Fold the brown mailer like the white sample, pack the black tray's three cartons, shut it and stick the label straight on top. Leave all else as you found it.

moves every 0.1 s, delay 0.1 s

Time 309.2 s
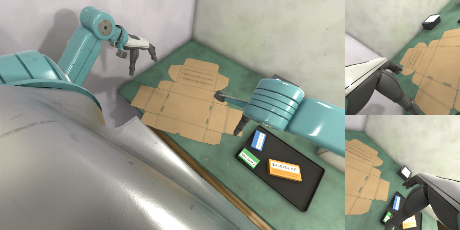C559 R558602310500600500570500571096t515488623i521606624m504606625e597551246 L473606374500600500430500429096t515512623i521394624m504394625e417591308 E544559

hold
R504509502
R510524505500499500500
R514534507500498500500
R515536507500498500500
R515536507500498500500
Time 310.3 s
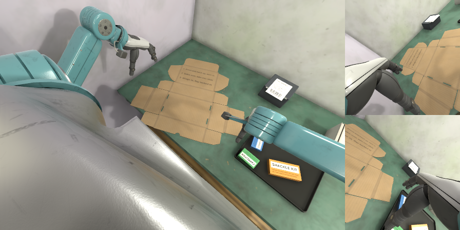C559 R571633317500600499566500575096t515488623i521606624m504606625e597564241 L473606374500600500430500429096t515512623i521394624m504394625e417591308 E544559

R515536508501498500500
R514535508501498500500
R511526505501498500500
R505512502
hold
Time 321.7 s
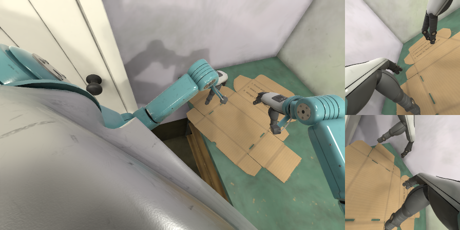C559 R587625328522597505477500597096t515487623i521606624m504606625e587586232 L546626356507599509436512424096t515512623i521394624m504394625e467608300 E544559

hold
hold
hold
hold
E494499
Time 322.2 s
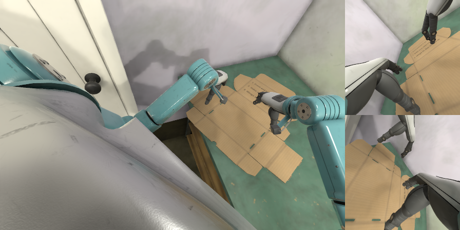C559 R587625328522597505477500597096t515487623i521606624m504606625e586586232 L546626356507599509436512424096t515512623i521394624m504394625e468608299 E544559

E474497
E443494
E409490
E382487
E365485
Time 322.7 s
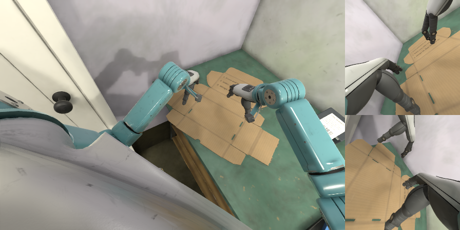C557 R552625351519597512446500584096t515487623i521606624m504606625e583587259 L503627363504599511465512407096t515512623i521394624m504394625e448609284 E525556

E362485
E372486
E395489
E429492
hold
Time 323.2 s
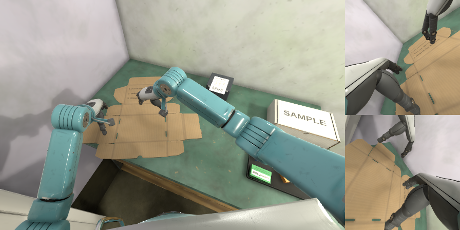C553 R472626357508597521407500536096t515487623i521606624m504606625e551588302 L426628337496599511528512405096t515512623i521394624m504394625e429610241 E488552

hold
hold
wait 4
Lt500501500i500498500
Lt500507497i500492496m500495498
Lt498514492i500483490m500489493
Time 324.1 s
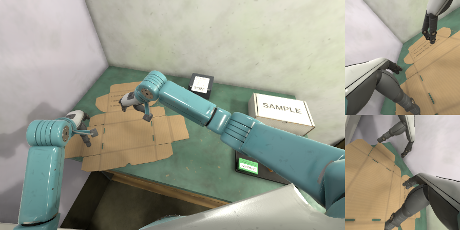C553 R465627355507597522405500530096t515487623i521606624m504606625e547588304 L420628333496599511533512406096t515514622i521393624m504393625e428610237 E485552

Lt500519488i500480487m500480487
Lt502518487i500481485m500481486
Lt500511490
Lt501506494m500494494
Lt499502498
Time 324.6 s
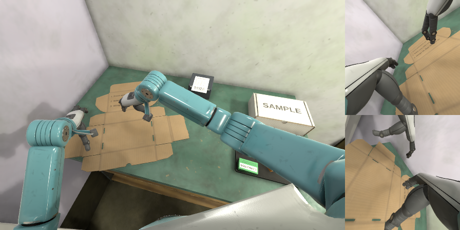C553 R465627355507597522405500530096t515487623i521606624m504606625e547588304 L420628333496599511533512406096t515536607i521371608m504371609e428610237 E485552

Lt500501499
Ri500502499
Rt500494497i500508496m500504497
Rt500485492i500515492m500513493
Rt500480487i500521487m500516490
Rt500482486i500520485m500516488
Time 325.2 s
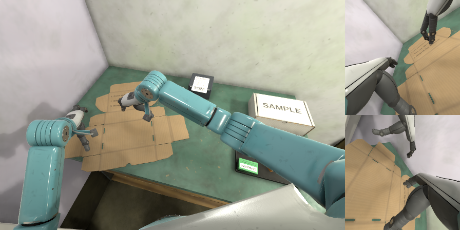C553 R465627355507597522405500530096t515475616i521616620m504617619e547588304 L420628333496599511533512406096t515536606i521370607m504370608e428610237 E485552

Rm500511491
Ri500507492m500509493
Ri500503496
hold
R501512500 L500511500e494500496
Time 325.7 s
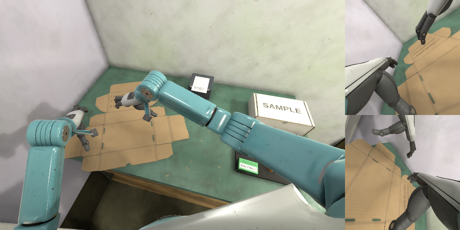C553 R465627355507597522405500530096t515464606i521630607m504630609e547588304 L420628333496599511533512406096t515536606i521370607m504370608e428610237 E485552

R502533500 L501531500e483499489
R502548500 L500545500e482499487
R502550500 L500547499e493501489
R502543500 L500539500500499499500e502502493
R502533500 L501528500
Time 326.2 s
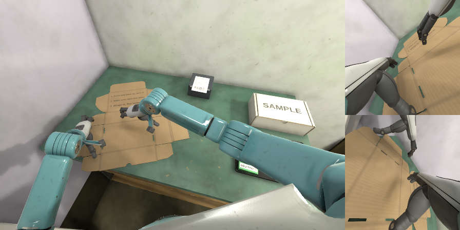C553 R466648355507597521405500530096t515464606i521630607m504631609e546592300 L420647333496599511533512406096t515536606i521370607m504370608e424610233 E485552

R501523500500501501500 L501519500
R500517500 L500514500
R500512500500500500500 L500510500
R500508500 L500508499
L500508499
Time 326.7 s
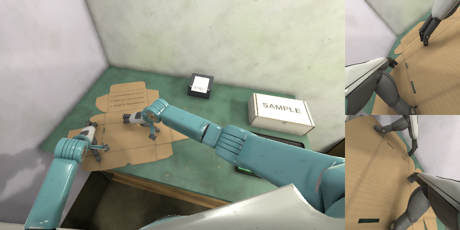C552 R466655355506597522405499531096t515463606i520630607m504631608e543593299 L420653334497599510534511407096t515537605i521370607m504370608e424610233 E485552

R501507500m500499500 L499508499501500501500
Ri501499500 Lt501499501
hold
Ri502499501
Rt501501501 Lt500498502
Rm501499501
R505506497499499499500i502498502 L504506494502499501500
R512505490499497499500t501501502 L512505485502497501500t501498503e503504482
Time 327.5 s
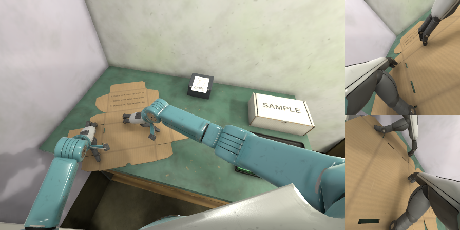C552 R466655355506597522405499531096t515463605i520631606m504631608e544593298 L420654333497600509534510406096t515537605i521370607m504370608e425610233 E485552

R518505484499496499500m501498501 L519505477502496501500e504505475
R521505482499496499500t502501502i502497502 L522504474503496501500t502498503e510506473
R521505482499496499500i502497502 L523505474502496501500e511505474
R521505482500495499500t503501501 L522506475502495501500t502498502e507503476
R517505486m500499501 L517505480502496501500e505502481
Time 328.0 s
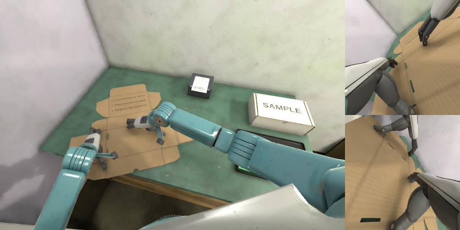C552 R474655347505597522403500524096t514464607i522631606m505630608e557598295 L430653322496600509540510409096t514536606i521370607m504370608e427612223 E485552

R510506492499498500500t503501500i501497502 L509505489t503498502e504501488
hold
Ri501497502
Rt503501501 L501505498
R502507499 L501500498t501494506i500506505m500505505
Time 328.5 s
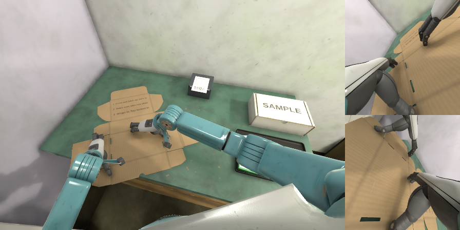C552 R477655345504597522402499522096t515464606i522630607m504630608e559599294 L433653319496600509542510410096t515536606i521370607m504370608e428612221 E485552

R500509501 L501491498t501488509i500512509m500511509
R499511501i500497502 L501484499t501488510i500512510m500512510
Rm499500501 L499482501t500490507i500512509m500512509
L499486502502501501500t500494504i500512508m500512508
L500493501503503501500t500496502i500513507m500512507
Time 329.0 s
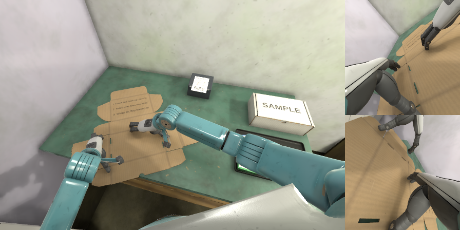C552 R476655345503597522402498521096t516463605i522630607m504630608e558598295 L433646319495599511542512410096t515523617i521386620m504385621e427612221 E485552

Rt502502503 L502497499504505501500t500496502i500514505m500513504
Rt502503503m500499500 L503500497505506501500t500496502i500513503m500513502
L505500496506506501500t500493504m500511501
Rt502503503i500497503 L506500495506506501500t500492504i500506500m500512500
Rt502503504m501499500 L508500494505507501500t500490504i500505500m500505500
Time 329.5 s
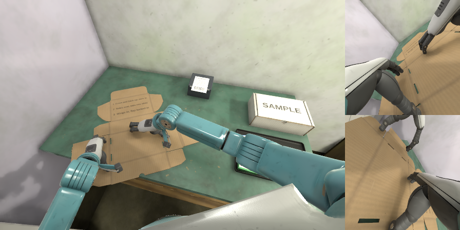C552 R476655345503597522402498521096t516463605i521630606m504631608e558598295 L436645317495598521532522408096t515515622i521404625m504404625e425611214 E485552

R501510500t502504504 L511501493505507501500t500487502i500505500m500505500
L513501492505507501500i500505500m500503500
L514501490505507501500t500490500
L515500489506507501500t500495500m500502500
Rt501504504 L517501488506507501500t500494500
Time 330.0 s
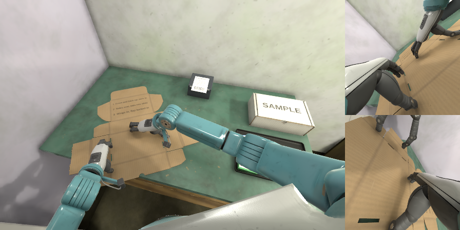C552 R476655346503598522402498521096t516463605i521630607m504630608e558598295 L443645312496595531519532407074t515499624i521410625m504410625e424610206 E485552

Rm501500501 L519501487505506501500t500495501i500503501m500502500e502497482
Ri501496503 L520501486505506501500t500498500i501500500m500501500
L521501485505507501500i500499500m500499500
L523501484506507501500i500499500m500499500
Ri500495503 L524501484506507501500
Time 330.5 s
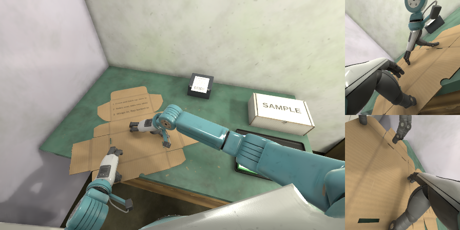C552 R476655346503597522402498521096t516463605i521630607m504631608e558598295 L454645304498591542507542409071t515496624i521411625m504410625e427608195 E485552

L525502483505507501500
Rt501505504m500499501 L519502486504505501500
L509501493
hold
hold
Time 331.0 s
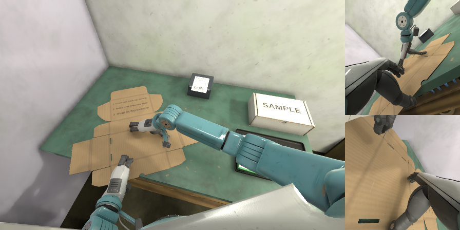C552 R476655345503597522402498521096t515463605i521630607m504630608e558598295 L462645298500588547500547412071t515496624i521411626m504410625e432606188 E485552

Rt501505505 L499501502
hold
Rt500505505
L499501503
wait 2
L500501502
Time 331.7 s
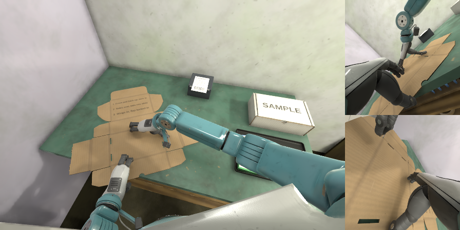C552 R476655345503597522402498522096t515463605i521630607m504631608e558598295 L462645299500588547500547412071t515496624i521411626m504410625e431607189 E485552

Ri500495504
L499502502
L499510504502500500500
L499518507504500500500
Rt501505504 L499519508504500500500e513502502
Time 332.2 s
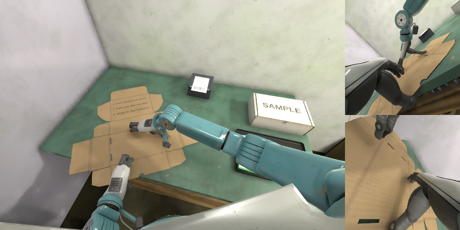C552 R476655345503597522402498522096t515463605i521630607m504631608e558598295 L462649300500587550500550413071t515496624i521411626m504410625e435607189 E485552

L499514507504500500500e509502503
L500507507e505502504
Ri501494503 L501501506501498500500e502502505
Rm500499500 L499492506500496500500e500502504
L498486505499495500500
